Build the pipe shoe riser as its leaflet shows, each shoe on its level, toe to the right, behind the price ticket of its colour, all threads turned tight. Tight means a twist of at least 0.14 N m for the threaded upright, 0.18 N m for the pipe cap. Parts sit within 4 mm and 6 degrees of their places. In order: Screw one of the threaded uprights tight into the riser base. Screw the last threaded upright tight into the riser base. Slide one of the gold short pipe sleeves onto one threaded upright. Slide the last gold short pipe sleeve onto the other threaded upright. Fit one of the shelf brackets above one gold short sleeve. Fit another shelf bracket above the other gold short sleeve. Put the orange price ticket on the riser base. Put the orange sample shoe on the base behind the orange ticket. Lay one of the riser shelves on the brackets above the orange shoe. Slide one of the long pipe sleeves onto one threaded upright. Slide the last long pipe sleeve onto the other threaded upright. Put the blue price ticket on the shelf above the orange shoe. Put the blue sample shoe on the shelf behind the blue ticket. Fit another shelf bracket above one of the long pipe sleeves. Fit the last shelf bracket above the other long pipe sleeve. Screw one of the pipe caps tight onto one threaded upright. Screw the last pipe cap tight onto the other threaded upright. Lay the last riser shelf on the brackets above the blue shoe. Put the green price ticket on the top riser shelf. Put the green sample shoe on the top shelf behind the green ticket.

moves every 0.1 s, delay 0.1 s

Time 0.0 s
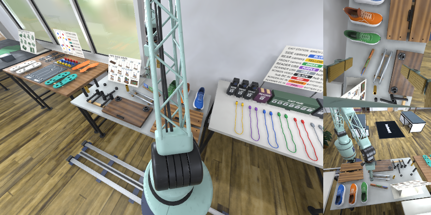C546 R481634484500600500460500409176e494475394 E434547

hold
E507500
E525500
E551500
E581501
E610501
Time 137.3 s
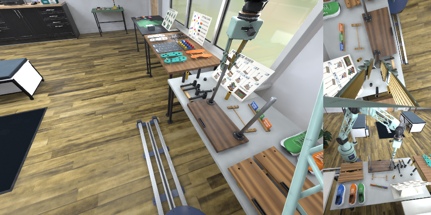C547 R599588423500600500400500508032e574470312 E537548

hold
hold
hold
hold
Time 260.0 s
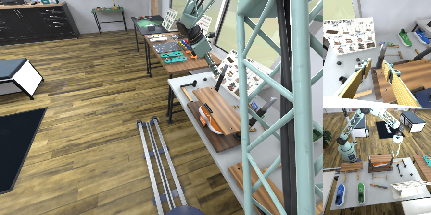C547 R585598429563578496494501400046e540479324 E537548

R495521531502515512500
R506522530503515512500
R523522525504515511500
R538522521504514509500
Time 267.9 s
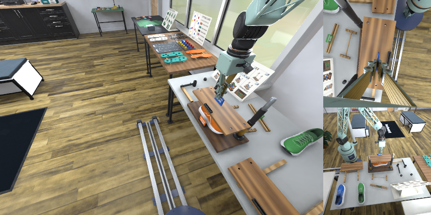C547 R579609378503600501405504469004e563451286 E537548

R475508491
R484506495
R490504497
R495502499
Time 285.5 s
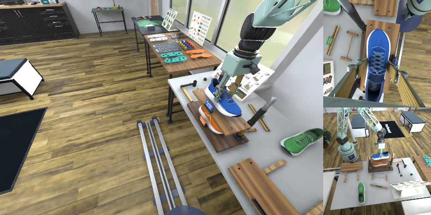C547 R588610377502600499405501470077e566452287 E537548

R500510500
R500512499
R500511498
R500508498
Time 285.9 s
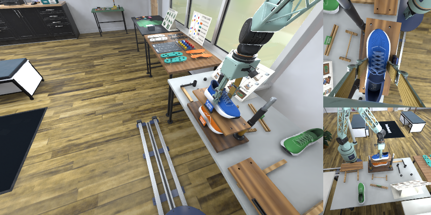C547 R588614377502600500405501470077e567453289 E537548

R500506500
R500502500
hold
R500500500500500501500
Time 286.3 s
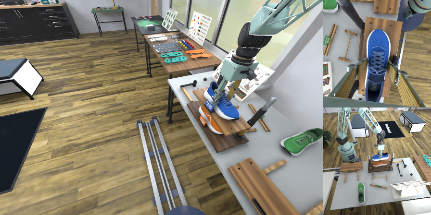C547 R588616377502600500405502470077e567454290 E537548

hold
hold
R500501499500500500513
hold
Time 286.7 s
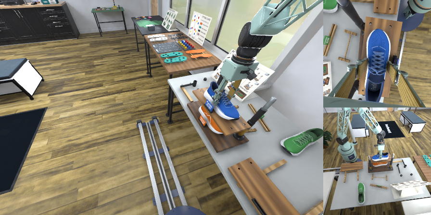C547 R588616377501600500405501470077e567454290 E537548

hold
hold
hold
hold
R500488500
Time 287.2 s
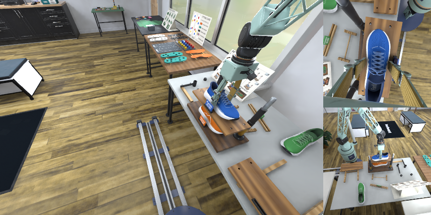C547 R588617377501600500405501470090e567454290 E537548

R500476500
R500465500
R500463501
R500460501
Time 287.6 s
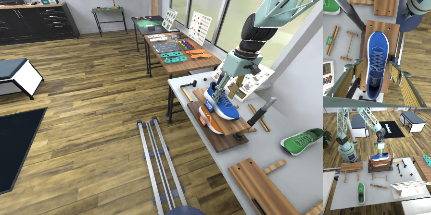C547 R588608377501600501405501470090e566451285 E537548

R499461504500501500500
R495470518500505500500
R489480534500509501500
R485492547500512501500
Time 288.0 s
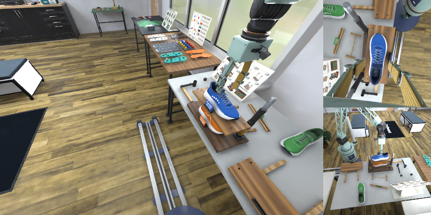C546 R587592380501600502404502473090e564448279 E537548

R484498552500514500460
R483500554501515500460
R483499553502516500460
R485494545504517501460
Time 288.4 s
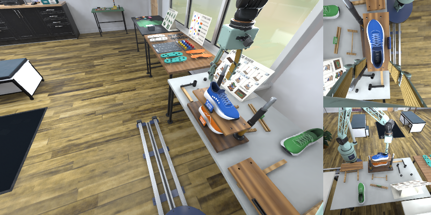C547 R580589399501600500400501492089e563455293 E537548

R487493538504518501461
R490504534505518500500
R491519535505518500500
R491531536504519500500
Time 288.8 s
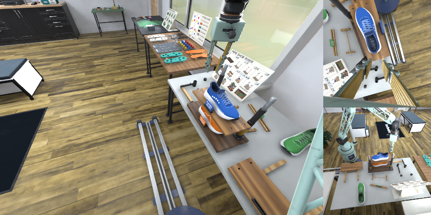C547 R575588416502600503402501517038e561462304 E537548

R491534538504519499500
R490538540504519499500
R491539540504518499500
R491539541504518499500
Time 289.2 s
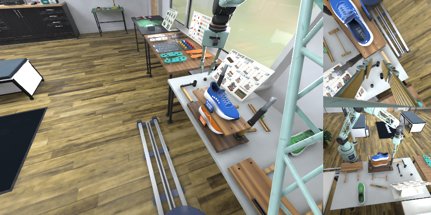C547 R571601431504600505410501544038e559473318 E537548

R490540540504518499500
R491540540504518499500
R492540540504517498500
R491540541504517498500
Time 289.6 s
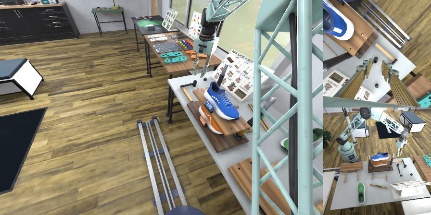C547 R568617448507600506425501566038e556489333 E537548

R490540540504518498500
R491541540504518498500
R491541540504517498500
R491539538504516498500
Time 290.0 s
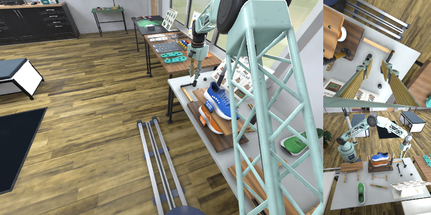C547 R564632464511599505444502583038e552510348 E537548

R492535535504515498500
R494528528503512498500
R496522521503509498500
R497515514503506499500
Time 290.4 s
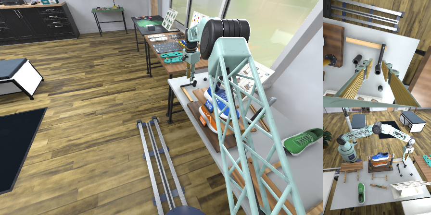C547 R561646478514599504463502593038e549533360 E537548

R498510509502503499500
hold
R499502502
R500500500501500500500
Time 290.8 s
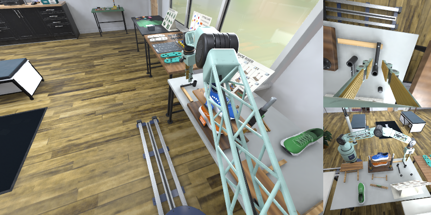C547 R560651482516599504469501595038e548541363 E537548

hold
R500500500
hold
hold
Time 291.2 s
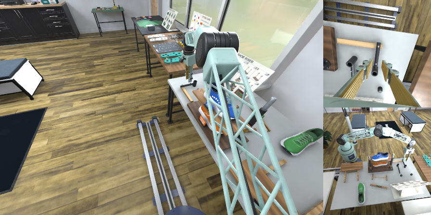C547 R560651482516599505469500595038e548540363 E537548

hold
R501509500500500501500
R503518499500500502500
R504526499
R503526499500500501500
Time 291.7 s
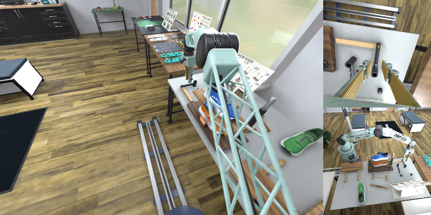C547 R561654482515599505469500595038e549542363 E537548

R502524500
R502520501
R501513501
R501509500
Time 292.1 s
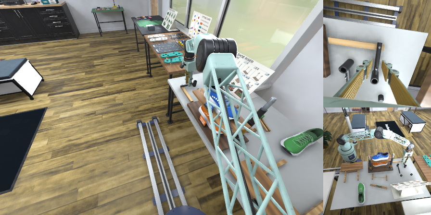C547 R562664482514599504469500595038e550547365 E537548

R501504500
hold
hold
R500500500500500500462
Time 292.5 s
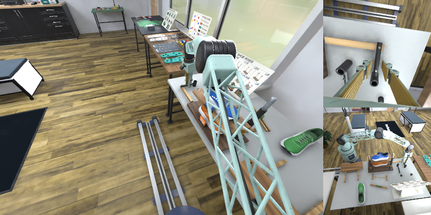C547 R562666482514599505469500595038e550548365 E537548

hold
hold
hold
hold
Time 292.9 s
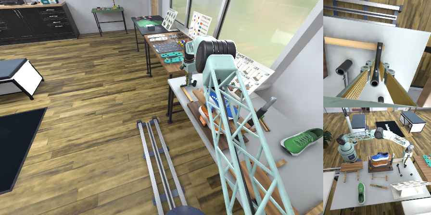C547 R562666482514599505469500595018e550548365 E537548

hold
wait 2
R500489499
R500477499
R500465496
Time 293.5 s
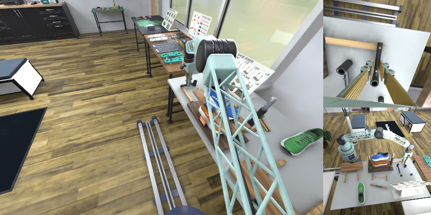C547 R562664482514599505469500595017e550547365 E537548

R500461492
R500460481
R500459470
R500460463
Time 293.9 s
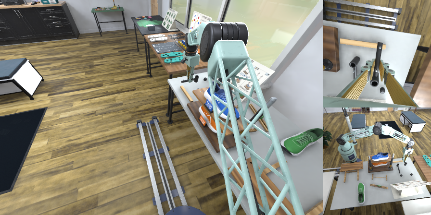C547 R562649476514599506469499595017e550533360 E537548

R500459460
R500459460
R500460460
R500460460
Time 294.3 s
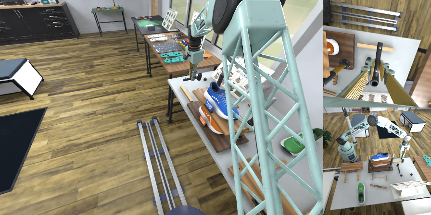C547 R562633460514599507468498595017e550507346 E537548

R500460461
R500460460
R501460460
R502460460
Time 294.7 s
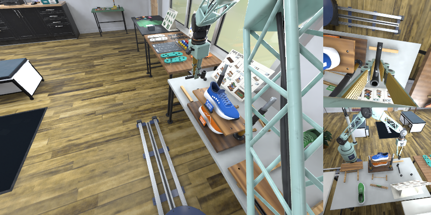C547 R562617443514599507468498595017e550487331 E537548

R503461461
R504461460498500499500
R505461460
R506461460
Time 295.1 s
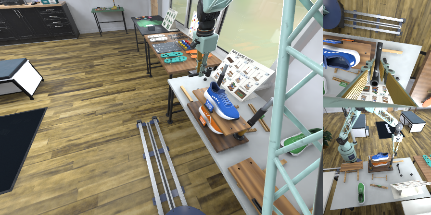C547 R563601426514599507468498595017e550470315 E537548

R509462460
R512464459
R515465459
R520470458
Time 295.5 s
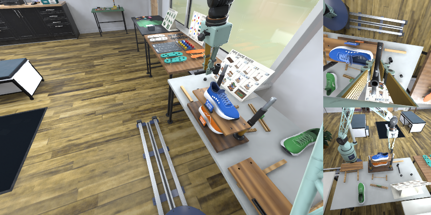C547 R567586409514599507468498595017e552457297 E537548

R524475457
R527480456
R527483455
R528487454
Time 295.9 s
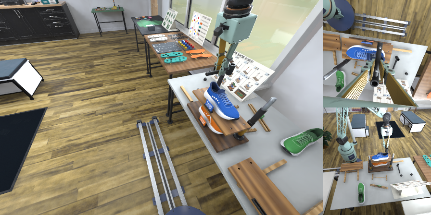C547 R578576391514599507468498595017e555447279 E537548

R528489454498501499500
R528490454
R528491453
R528492453
